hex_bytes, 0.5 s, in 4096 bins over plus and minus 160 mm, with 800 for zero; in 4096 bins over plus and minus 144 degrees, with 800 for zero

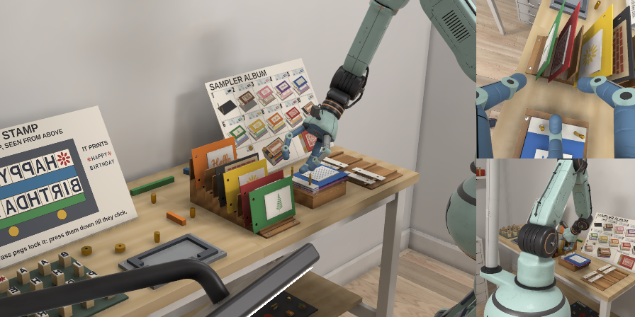R 163 696 1682, -51 71 -49, -55 17 82, 67, tips 0 -48 146, 33 19 146, -33 19 146. Base. Camera 821, 0 38 93, 100 -1 0

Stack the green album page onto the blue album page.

8E17548E185B8E77BECF78008F480175279D8028B479C802800800800
